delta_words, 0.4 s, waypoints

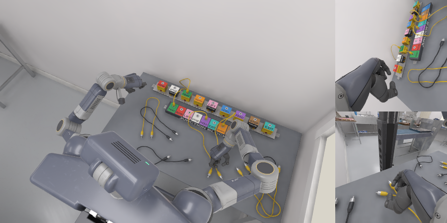R 231 1178 325, 12 87 -49, -97 0 -25, 11, tips 17 29 106, 18 65 107, 6 44 75, -10 40 66, -21 39 59. L -193 1008 700, -2 96 27, -92 9 -39, 10, tips 17 -29 106, 17 -65 108, 6 -43 74, -10 -40 66, -21 -39 59. Base. Camera 1236, -3 87 49, 100 3 0

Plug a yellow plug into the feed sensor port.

R right 7 down 54 near 25 tipaway 0 open 1t500500500i500500500m500500500r500500500l500500499 L right 1 open 1t500500500i500500500m500500500r500500500l500500500 B500500500
